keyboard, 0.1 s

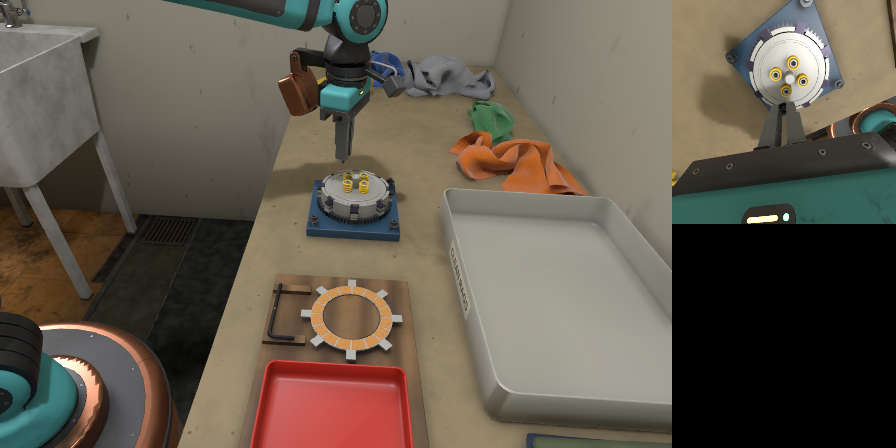R 26 344 662, 0 100 0, -37 0 -93, 9. Camera 460, 2 61 79, 100 -4 0

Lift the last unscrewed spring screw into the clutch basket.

> a6 r1 w7 e11 x8
